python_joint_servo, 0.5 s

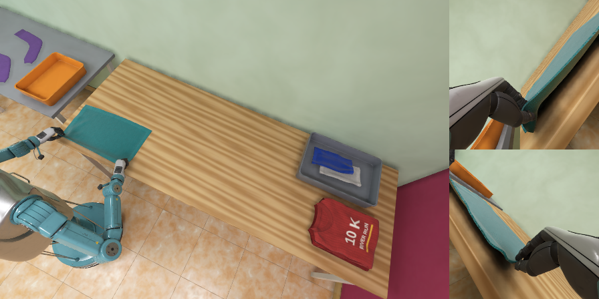R joints -6 53 -13 128 12 -28 35, 462 -241 43, 47 19 -86, 80 32 51, 0, tips 14 38 125, 22 51 126, 5 44 122. L joints 2 40 -29 134 -21 -54 46, 460 208 43, 53 6 -85, -84 19 -51, 0, tips 17 -35 125, 21 -49 125, 8 -49 127. Torso joints 262. Base. Camera 206 -881 1296, 43 12 -90, 41 -91 8
right.servo_j([-0.097, 0.928, -0.234, 2.239, 0.211, -0.486, 0.606])
right.gripper.move(0.000)
right.move_thumb(0.014, 0.038, 0.125)
right.move_index(0.022, 0.051, 0.126)
right.move_middle(0.005, 0.044, 0.122)
left.servo_j([0.034, 0.707, -0.510, 2.340, -0.365, -0.950, 0.807])
left.gripper.move(0.000)
left.move_thumb(0.017, -0.035, 0.125)
left.move_index(0.021, -0.049, 0.125)
left.move_middle(0.008, -0.049, 0.127)
torso.move(0.262)
base.move(0.000, 0.000, 0.000)

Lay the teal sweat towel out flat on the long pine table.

right.servo_j([-0.104, 0.938, -0.234, 2.247, 0.215, -0.490, 0.605])
right.move_thumb(0.018, 0.068, 0.111)
right.move_index(0.019, 0.029, 0.115)
right.move_middle(0.005, 0.041, 0.120)
left.servo_j([0.027, 0.708, -0.510, 2.346, -0.365, -0.956, 0.805])
left.move_thumb(0.019, -0.067, 0.111)
left.move_index(0.019, -0.029, 0.116)
left.move_middle(0.005, -0.038, 0.120)
